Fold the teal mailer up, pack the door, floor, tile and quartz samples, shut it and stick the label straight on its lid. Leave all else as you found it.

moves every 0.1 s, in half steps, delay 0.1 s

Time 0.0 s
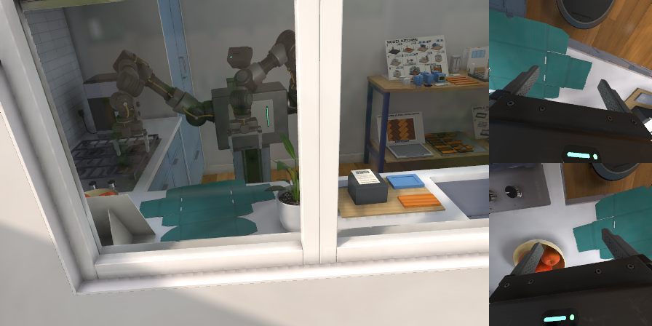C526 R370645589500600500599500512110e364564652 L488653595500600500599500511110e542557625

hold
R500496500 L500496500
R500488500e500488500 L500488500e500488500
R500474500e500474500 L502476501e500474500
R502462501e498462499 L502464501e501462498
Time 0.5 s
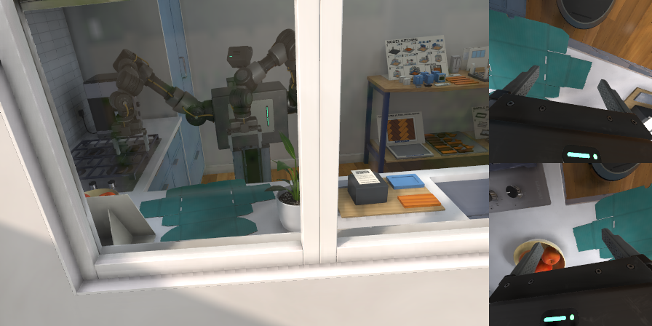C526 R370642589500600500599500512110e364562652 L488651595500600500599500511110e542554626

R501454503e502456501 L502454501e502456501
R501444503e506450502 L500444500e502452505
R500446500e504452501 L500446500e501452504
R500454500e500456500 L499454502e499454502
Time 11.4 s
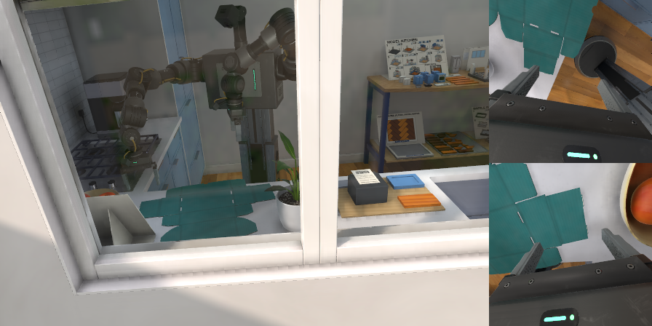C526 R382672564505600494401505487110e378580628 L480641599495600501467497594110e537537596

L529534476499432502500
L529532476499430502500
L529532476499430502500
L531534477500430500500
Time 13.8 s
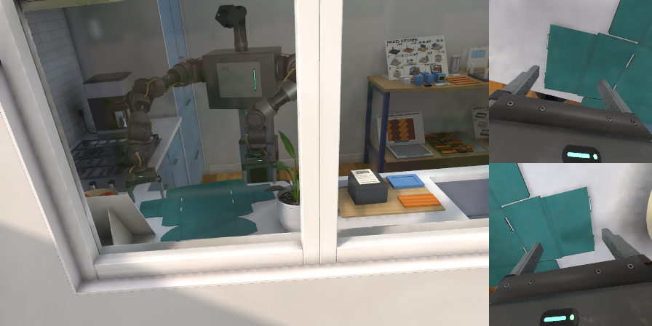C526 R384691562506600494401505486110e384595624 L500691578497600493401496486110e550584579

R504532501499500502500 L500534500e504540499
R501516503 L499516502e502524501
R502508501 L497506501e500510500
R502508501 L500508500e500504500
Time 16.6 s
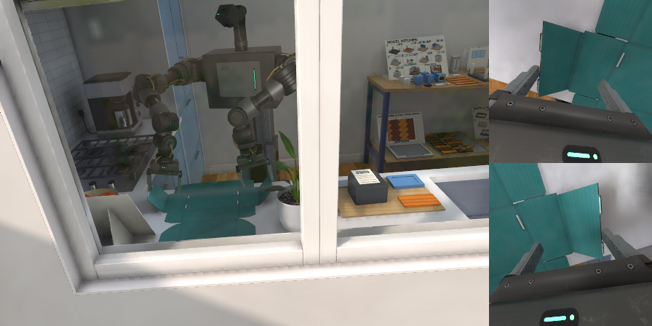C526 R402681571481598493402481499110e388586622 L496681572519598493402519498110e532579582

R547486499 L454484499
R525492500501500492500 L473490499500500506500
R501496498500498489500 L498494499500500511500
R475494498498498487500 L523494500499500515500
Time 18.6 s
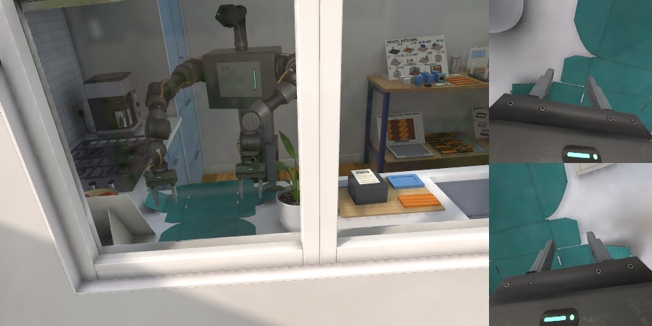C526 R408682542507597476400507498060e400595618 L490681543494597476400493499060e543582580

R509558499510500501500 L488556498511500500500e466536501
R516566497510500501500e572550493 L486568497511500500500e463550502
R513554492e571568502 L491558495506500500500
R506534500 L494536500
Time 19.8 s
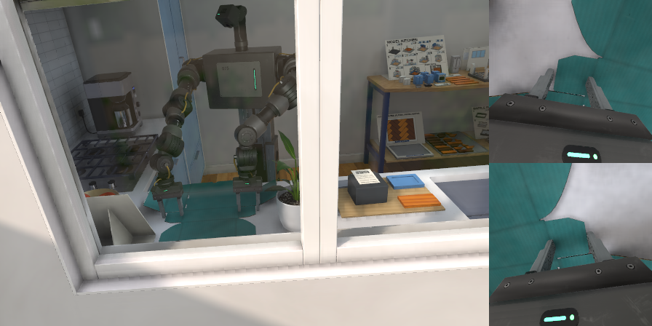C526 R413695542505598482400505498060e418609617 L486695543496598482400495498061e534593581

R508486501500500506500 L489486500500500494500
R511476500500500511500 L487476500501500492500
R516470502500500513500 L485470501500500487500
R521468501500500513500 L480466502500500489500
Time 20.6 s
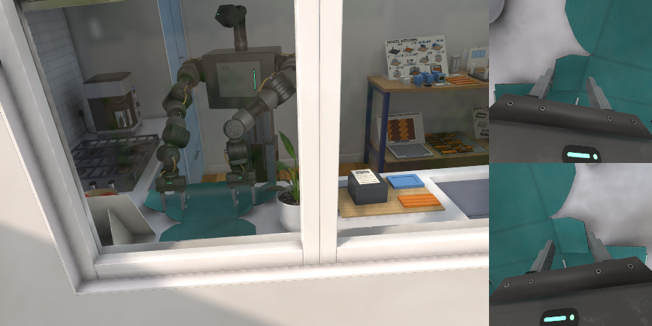C526 R413690542501598482400501498060e417603616 L485690543500598482400499498060e531589581

R491534497501502479500 L511532498499500521500
R506518500501500485500 L496518501499500515500
R510500501500500489500 L487500502500500513500
R512482502499500491500 L485484501
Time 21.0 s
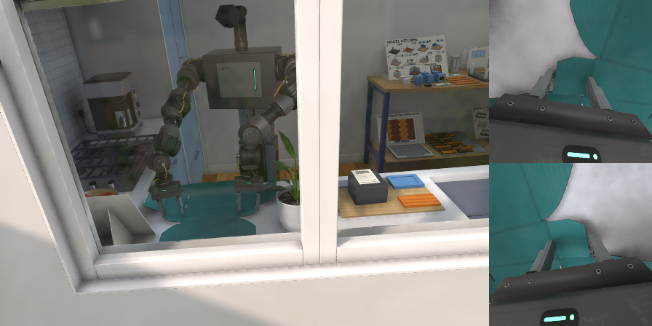C526 R413694542513598483401513499060e415609617 L485694543487598482401487498061e540593580

R514474503500500494500 L485474501500500506500
R521468501500498494500 L480466502500500506500
R525466500500498494500e491472497 L475464500499500508500
R532466500501500492500e492474497 L468464500501502509500
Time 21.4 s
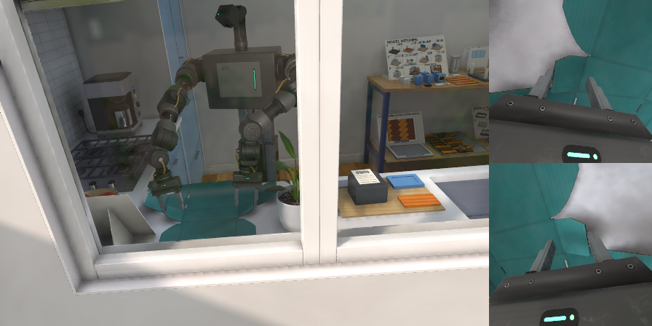C526 R416686542516597482401516499060e412603616 L482687543484597481401483497061e541589580

R535470502501500490500e490476499 L462468499500502511500
R537474502501500485500e485482499 L460474499500500513500
R540476501500500483496e485488501 L458474498499500515496
R540480501500500481500e487492502 L460478499500500519500
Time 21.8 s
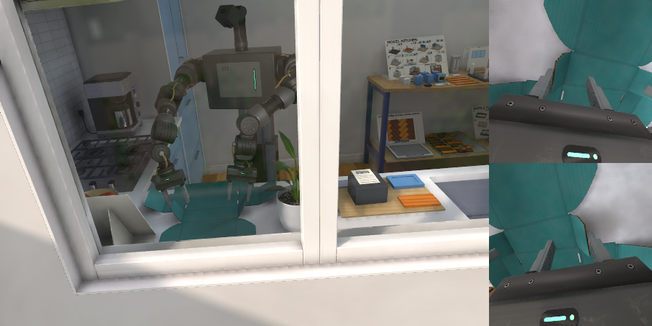C526 R422682542524595482403525499060e410599616 L475682543477596482403476498060e541587580

R542486502502498477484 L460484499498500523484
R537494502500500475500 L466494499500500525500
R534504501502500477484 L468504500500500523483
R525514500500500487500 L473518499
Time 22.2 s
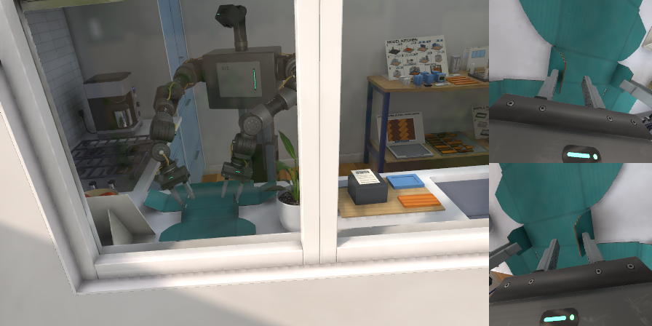C526 R430680542539590483408540499030e408600617 L468680543462591482408461498030e545591580

R525526502501500498484 L475528500499500502484
R516536502501500504500 L483536500499500496500
R511540500499500508486 L489538500499500491486
R502540501499500510500 L500540500500500489500
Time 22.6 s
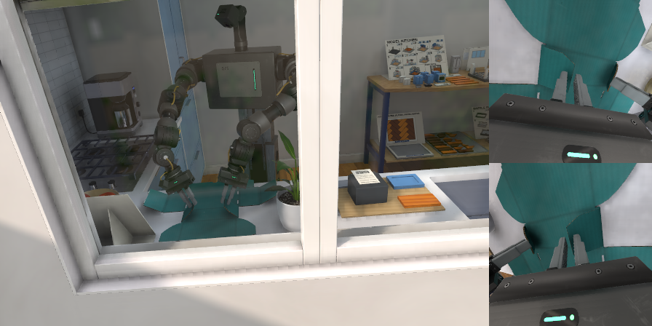C526 R435686542539591483408539498000e414605617 L463686543462591481408461498000e539595580

R489540500498502512500 L513544500501500490500e473516503
R494530498500500506500 L503528499499500496500
R496514499501500504500 L502512501499500496500
R496476501499500508500 L506474502501500492500
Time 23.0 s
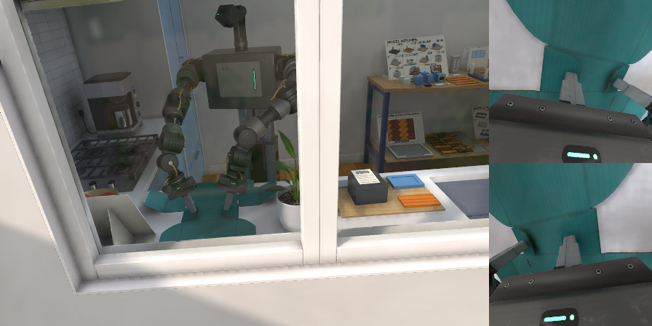C526 R433692542533593483406533499000e417609617 L465692543468593482406467498000e535597581

R490440509500500513530 L511440510500500487530
R484436535501500515500 L514434532502500484500
R479450560502498518500 L516450558504500482500
R472458575504498518540 L520462577505502480540
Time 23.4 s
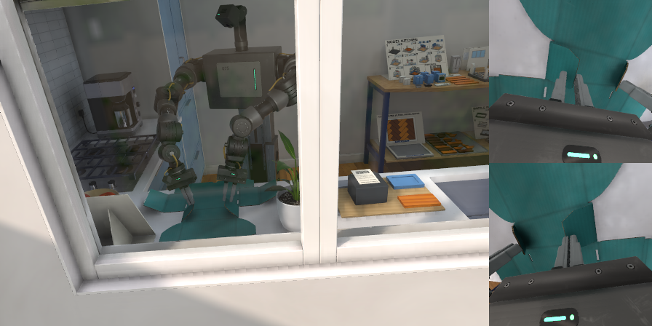C526 R431682548524596483403524499017e401597618 L468682549477596483403476498030e535587581

R459464592506498519540 L531468598507502481530e506450502
R448472611509498518529 L547474614508502482500e515456501
R437482620512498515500 L561482621512500485500e528468499
R429490617513498511500 L563488622513500488500
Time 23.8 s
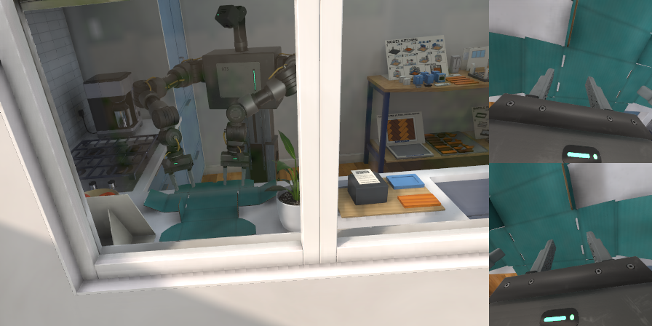C526 R421676569512599488401512498060e380590626 L476676570488598488401488498060e538579581

R428508615514500509500e420482548 L564504620514502490500
R436520609514500507500 L555516610515502493500
R458534589516500503500 L539532590514502496500
R478540564513500500500 L522536565511500498500
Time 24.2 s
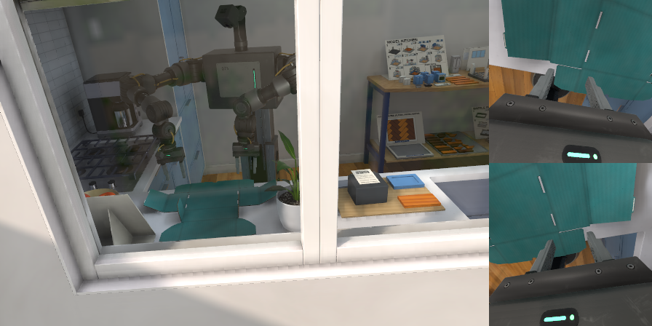C526 R409679591507600496400507499060e366589635 L487679592493600496400493498060e544580580

R493528533 L510526533
R498510512504500499500 L502510511
R499502502
hold
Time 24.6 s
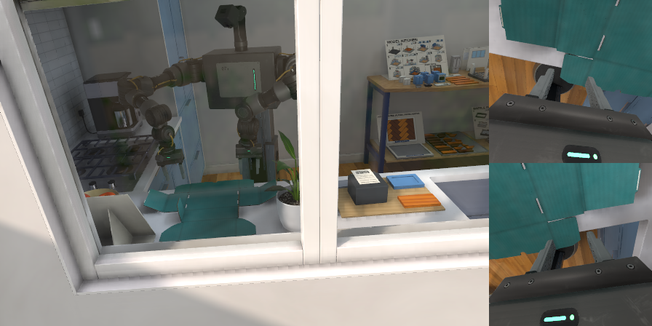C526 R407682595507600500400507499060e364591637 L489683596494600499400494498060e543584580

R501506503 L499504502
R507530505 L495528502502502501500
R510554508501498503500 L492554506
R510564508 L490562505
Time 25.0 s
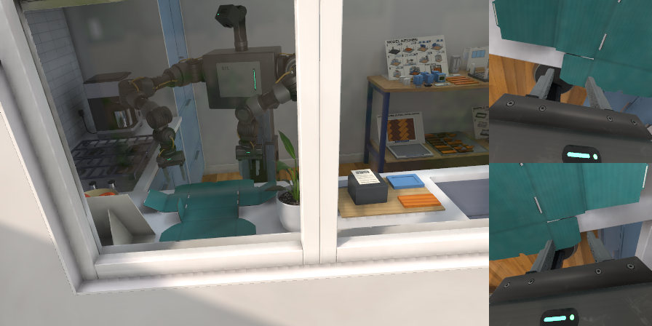C526 R409690596506600501400506498060e366595636 L487690597493600500400493498060e542588580

R509554503 L490552503500502500500
R508534503 L495532502e484520503
R505516504 L497516503
R504506501 L497506501
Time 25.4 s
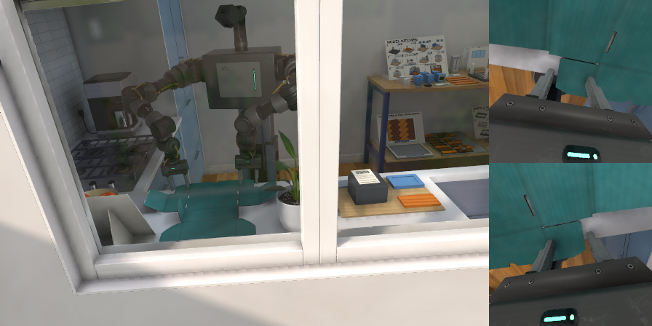C526 R410696596506600501400506498060e368600635 L486696597494600500400494499060e539594580

L497504501
R506504502 L496504501
R510504501 L491504501
R513504500 L487504500
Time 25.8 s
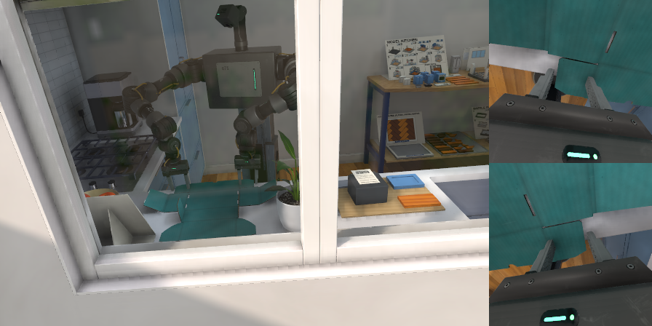C526 R410696596505600500400505498061e368600634 L486696598495600500400495499061e538594580

R515502501501500498500 L485502501
R512494502501500503500 L487494500500500500500
R508486501500500506500 L492484499500500494500
R511476500499500510500 L488474498501500490500
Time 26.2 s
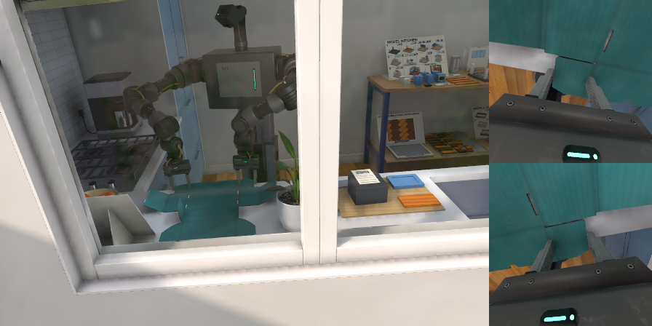C526 R412695597501600500400501498061e370599633 L485695597498600500400498499061e535593581

R516470502500500511500 L485468501500500487500
R523466502500498511500e535460474 L480466502500500489500
R521472501e526454481 L480472502
R501496498500500487500 L500496500500500513500
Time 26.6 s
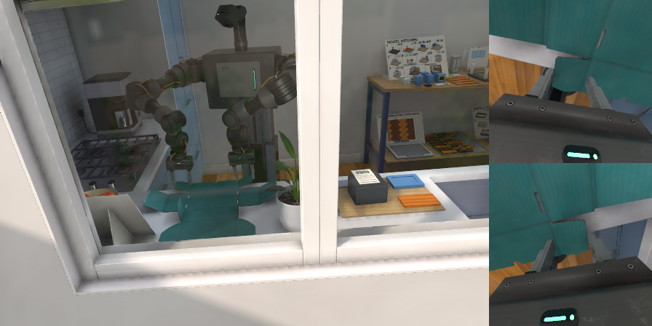C526 R414689597493600500400493498061e376592629 L483689597507600500400507499061e527587582

R482520498501500473500 L519520500499500527500
R479536499501500473500 L521536501501498528500
R490532499501500479500 L508532501501500522500
R506518500501500485500 L496518501499500515500
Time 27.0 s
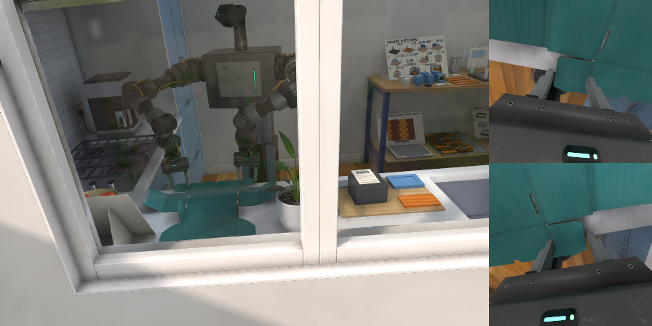C526 R411694596509600501400509498060e367597635 L485694598490600501400490499060e542594580

R512500502500500489500 L487498500499500510500
R515482501498500493500 L485482501499500508500
R515472501500500494500 L485472501500500506500
R521466501500500494500 L481466500500500506500
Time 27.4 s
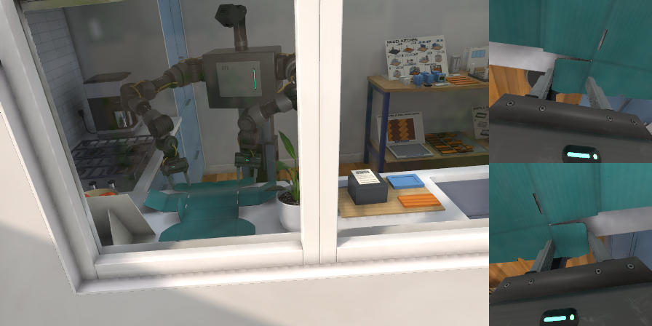C526 R413691596514599501401514499061e366596636 L483691598485599500401485499061e544593580

R525464500501500492500 L475464500500500506500
R532466500501498492500 L468464500501500509500
R538468501500500489500 L464468500500500513500
R540474501501500485500 L463472498499500515500
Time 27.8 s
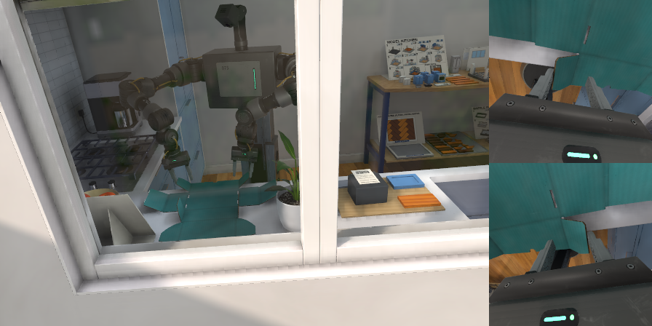C526 R418685597519598500402519498060e365593636 L478684598480598500402480499060e544589580

R542476502502500484496 L461476497498500516496e503492499
R542480502501500479500 L458480498500500519500
R540486501500500477484 L460486501500500523484
R535496502500500475500 L464494500500500525500
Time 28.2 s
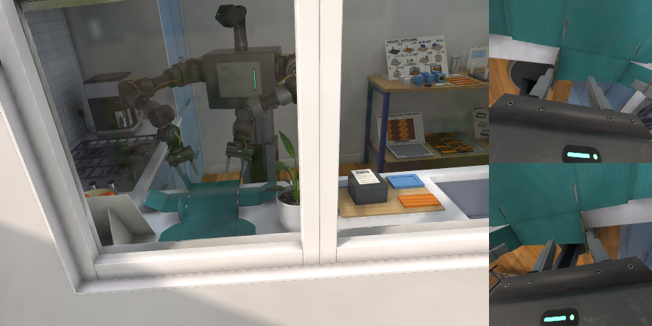C526 R426681597532595501405532498044e364594638 L470680597467595500405467499046e546589579

R534504501502500477484 L468504500498500523482
R529518502500500487500 L475516500500500513500
R523528502498500499484 L477528498501500503484
R516538502500500506500 L483536500500500494500
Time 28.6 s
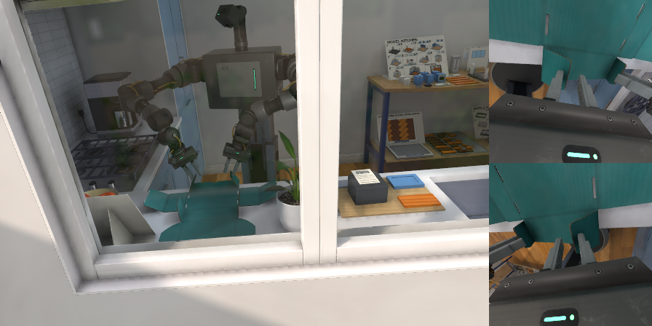C526 R432684597540591501409540498014e364599638 L465683597459591500409459499014e547596580

R508540501501500509486e522512485 L489540500501500492486
R500540500500500511500e519508488 L499540502501500490500
R494538500499500510500 L508540501500500489500
R498526499 L504526499
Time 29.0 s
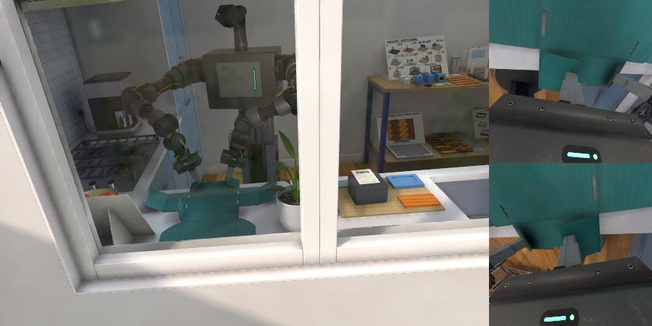C526 R433692597535594501406535498000e368602635 L464691597464593500407464499000e542599580

R497510501 L502510501499500496500
R494472500500500506500 L506472500501500492500
R489438500500504513530 L510438501498498487530e475434498
R492424499496522518500 L516426503488496481500e453414502
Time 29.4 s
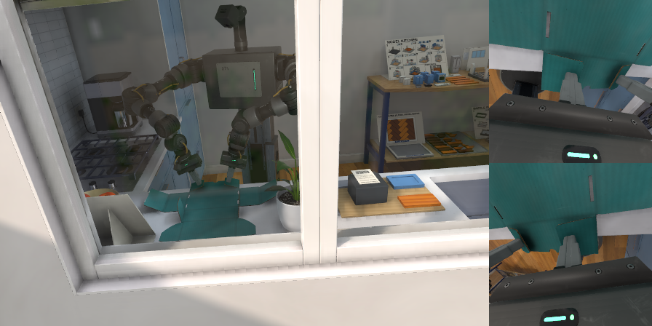C526 R432687597530595500405530499000e368598634 L465687597470595499405470499000e539594580

R495434502493542521500 L525434509475496474500
R494444504490562524500 L531448509464494470500
R494450504486572523500 L535460508456492468500
R497462508486576516500e534452476 L541484510454494469500e354434561
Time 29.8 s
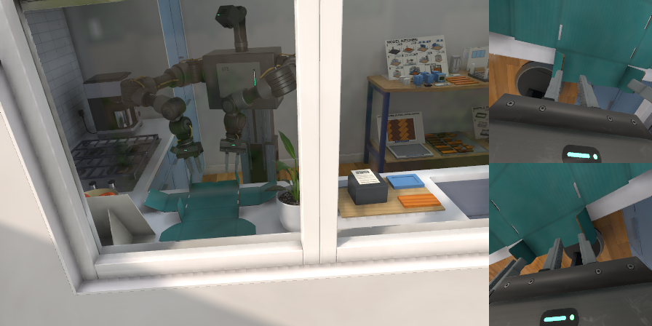C526 R430674598510598483410516541030e370590633 L472675599491596472400491499030e521579585

R501474509485578507500e537450479 L541498510456496474500e352446573
R504488508482578492500e513476492 L528502505471498486500e402472555
R506498508478576478500e492510504 L512500502487500493500
R506506508478574471500e485524507
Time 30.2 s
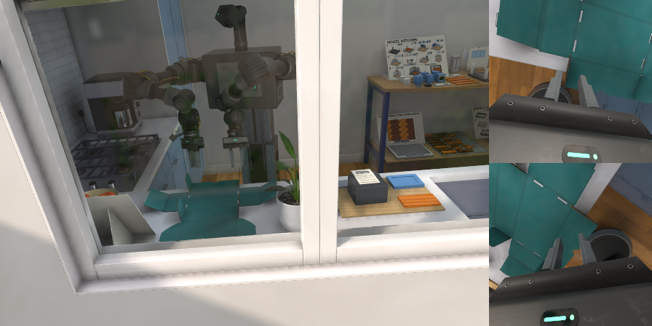C526 R431671600504594466446531579030e373585630 L476676600500590456400499499030e501571595

R506510506478574471500e499524497
R506510506478574471500e520504486
R506508508480566474500e533492478
R502502507486540485500
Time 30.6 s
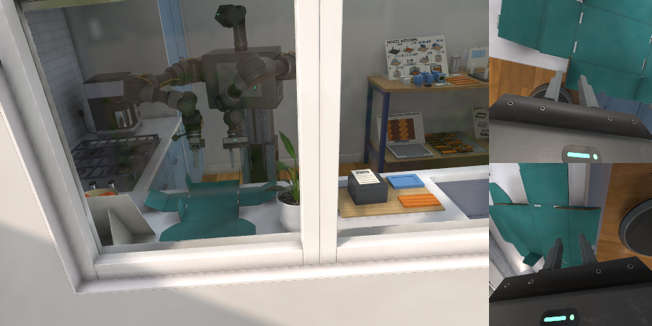C526 R432673601501587451495549587030e376586629 L476676600500590456400500499030e501571595

hold
R500500500
R498502499500500500500
hold
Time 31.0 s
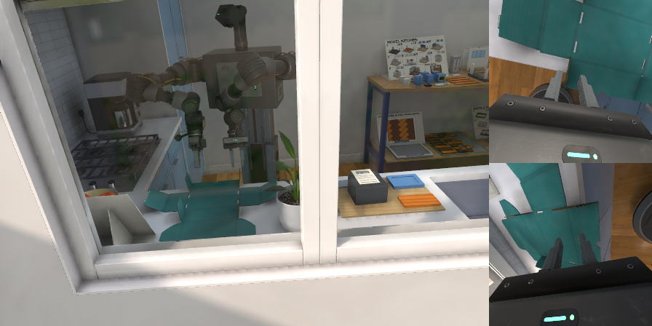C526 R432673601501587450498550587030e377586628 L476676600500590456400500499030e501571595

hold
hold
L500502500
L501518496
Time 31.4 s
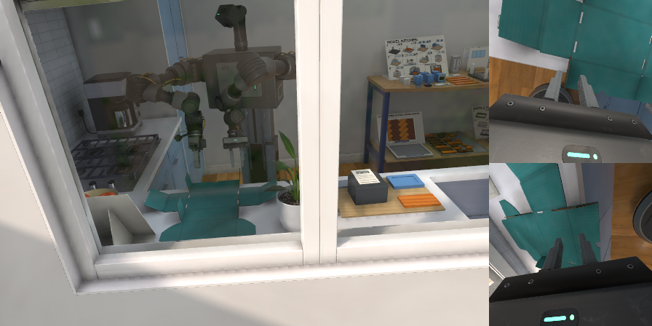C526 R432673601501587450498550587030e377586628 L477676600500590456400500499030e501572595

L503536492
L504554489
L505562487
L507558487
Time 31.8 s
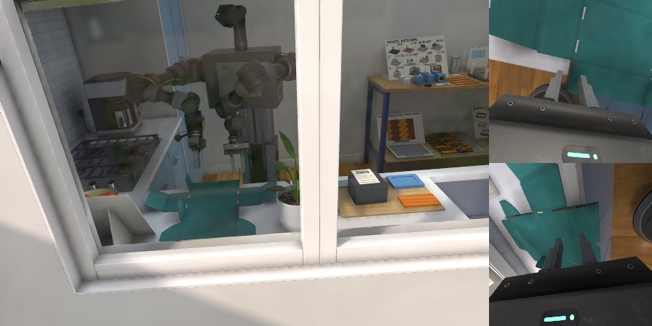C526 R432674601501587450498550587030e377586628 L477686598500590456400500499030e502581593

L503546491500500500470
L498526495
L494510500
hold
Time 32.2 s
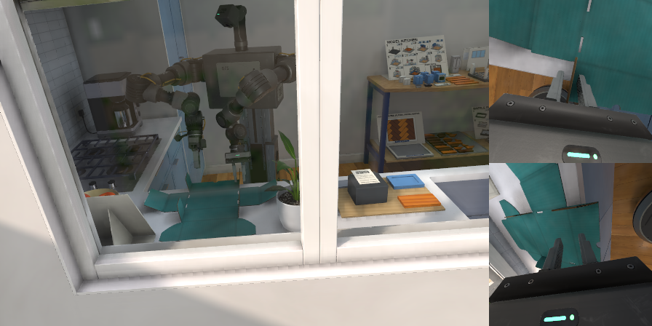C526 R432673601501587450498550587030e377586628 L477692596501590456400500499011e502587593

L497500501
hold
hold
L501496498515500501500
L499492496529500502500
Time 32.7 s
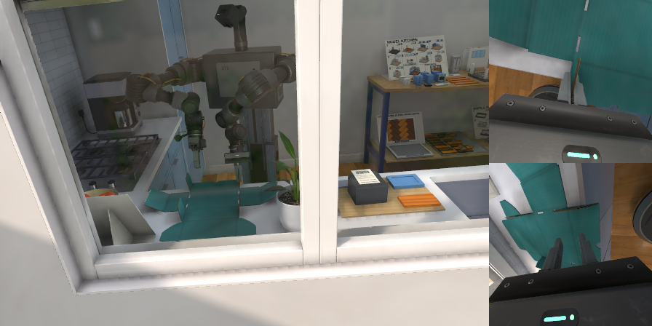C526 R432673601501587450498550587030e377586628 L477692597500590457400500499002e504586592

L501492492535500502500
L501492492536498500500
L501492492538498501500
L500492494540498501500e558492480
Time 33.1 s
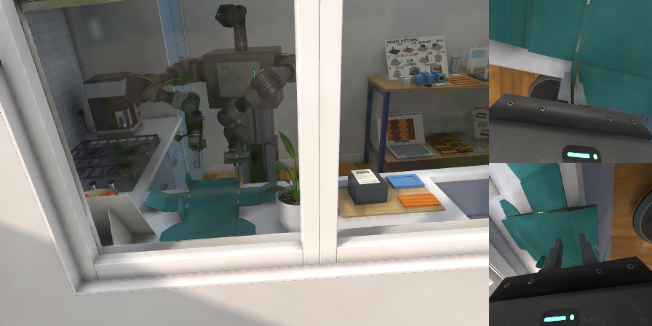C526 R432673601501587450498550587030e377586628 L477690595500598480400500499002e518583585

L501492492538500501500
L501494492538500501500
L501496492538500501500
L501496492538500501500
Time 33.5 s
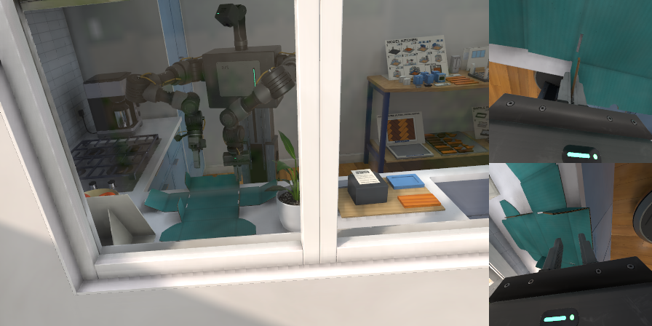C526 R432674601501587450498550587030e377586628 L477689594500600506400500499002e527583583

L500496489538498501500
L500496489538498501500
L501498490538500501500
R501502498 L501498490536500500500
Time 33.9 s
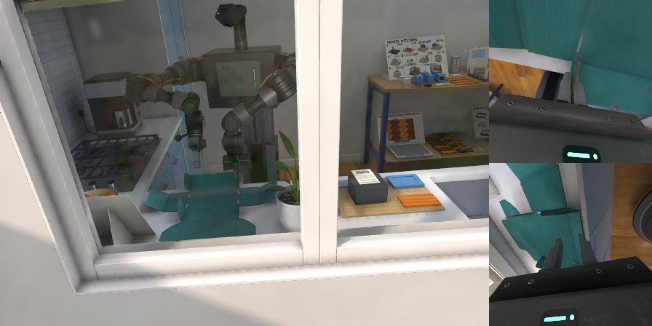C526 R432673601501587450498550587030e377586628 L477688591499595533400500499002e527587582

R501518490500502500500 L501500490536500500500
R501536479 L501500492534500499500
R502554469 L499500496523500500500
R502564463
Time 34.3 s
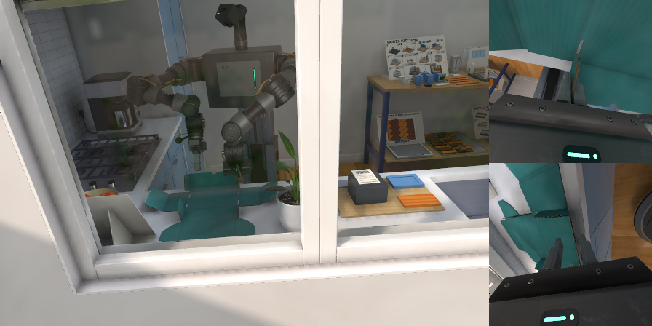C526 R432680597500587450499550587030e376593628 L477687589499583555400499499002e521592584

R504560465
R504546472498502499500
R503524484
hold
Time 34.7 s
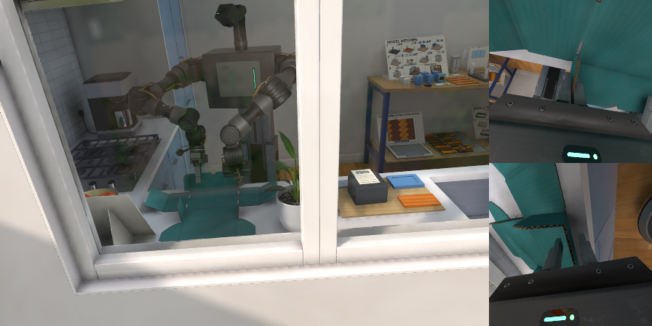C526 R433690592500587450499550587030e376602629 L477687589499583556400500499002e521592584

hold
R499500502501500498470 L500500500
hold
hold
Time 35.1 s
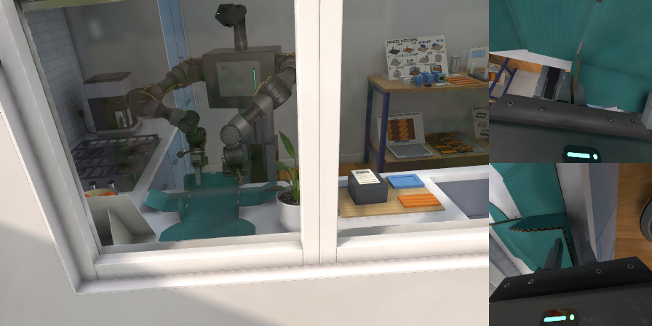C526 R433690592500587450500550587026e376602630 L477687589499583556400500499002e521592584

hold
hold
hold
hold
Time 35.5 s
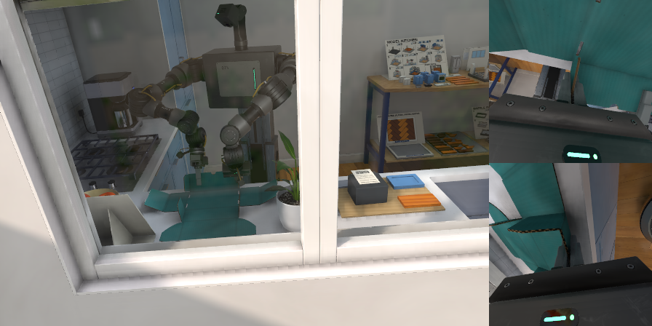C526 R433690592501586449500551586003e376602630 L477687589499583556400500499002e520592584

hold
L499502502500500500528
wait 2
R500500500502500501500
hold
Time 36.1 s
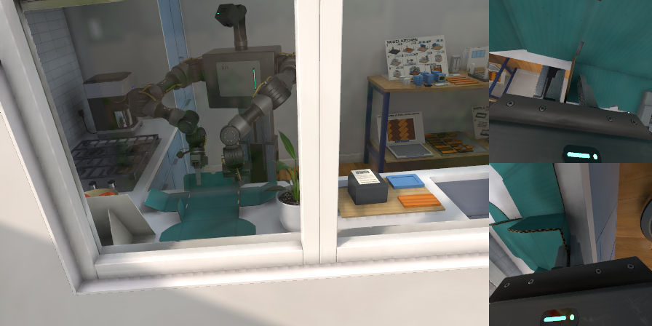C526 R433690591501586449500551586003e376602630 L476687589499583556400500499030e520593585

hold
L501488492
L502468477
L502450463
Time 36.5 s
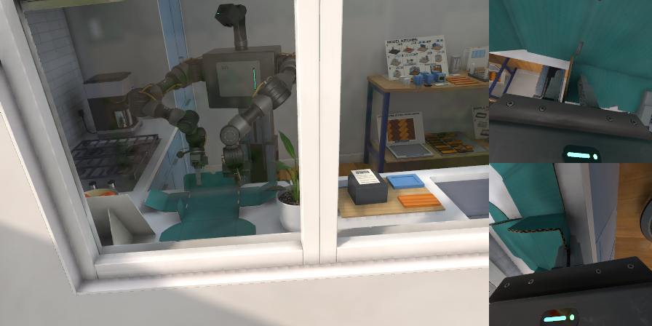C526 R433690591501586450500550586003e376602630 L477685587499583556400500499030e520591585

L501442454
R499500497508500501500 L501450454492500499496
R499500496523500502500e516474484 L503468456479500499500
R501498492534500501500 L504482459468500500500
